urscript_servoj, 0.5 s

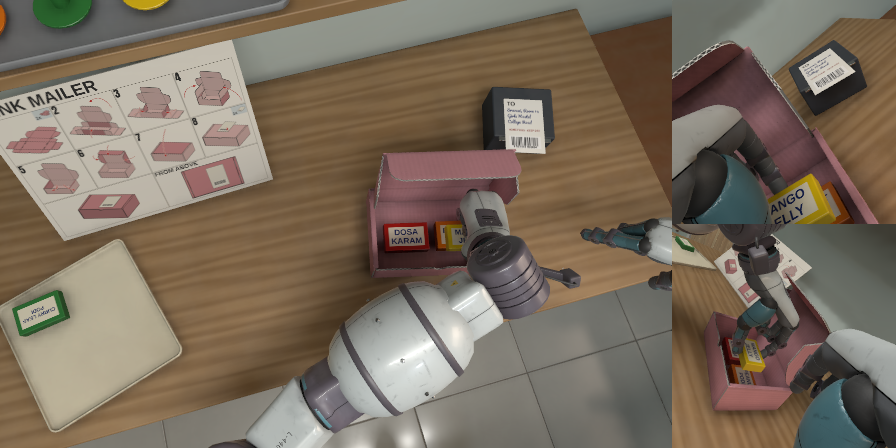R joints 105 78 -66 123 88 -51 5, 657 -278 196, 15 12 -98, 75 63 19, 79, tips 21 -10 153, 21 126 154, 8 55 93. L joints 107 24 -73 101 47 -83 58, 779 -85 114, 0 0 -100, -97 25 0, 24, tips 21 -27 153, 22 -87 155, 9 -55 79. Torso joints 384. Camera 619 225 1007, 26 -10 -96, -29 -96 2
servoj([1.8359, 1.3627, -1.1533, 2.1441, 1.5293, -0.8855, 0.0934]) # right
rq_move(85) # right
set_thumb([0.021, -0.010, 0.153]) # right
set_index([0.021, 0.126, 0.154]) # right
set_middle([0.008, 0.055, 0.093]) # right
servoj([1.8627, 0.4131, -1.2777, 1.7700, 0.8281, -1.4562, 1.0124]) # left
rq_move(204) # left
set_thumb([0.021, -0.027, 0.153]) # left
set_index([0.022, -0.087, 0.155]) # left
set_middle([0.009, -0.055, 0.079]) # left
set_torso([0.384])

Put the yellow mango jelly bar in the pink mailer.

servoj([1.8353, 1.3638, -1.1532, 2.1445, 1.5307, -0.8838, 0.0924]) # right
rq_move(84) # right
set_middle([0.008, 0.055, 0.092]) # right
servoj([1.8041, 0.3857, -1.3049, 1.6904, 0.7576, -1.3751, 0.9935]) # left
rq_move(237) # left
set_thumb([0.022, -0.037, 0.152]) # left
set_index([0.023, -0.077, 0.153]) # left
